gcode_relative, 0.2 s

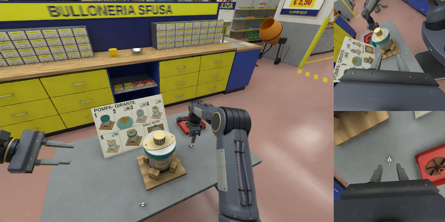R 608 -324 82, 0 1 -100, 99 -15 0, 40. L 423 210 348, 9 -86 -51, -91 15 -40, 40. Camera 58 -22 739, 78 -21 -60, -26 -97 0

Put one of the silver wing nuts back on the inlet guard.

T1 G91 G1 X0.1 Y0.0 Z-18.8 A-0.2 B0.3 C0.1 S40.0
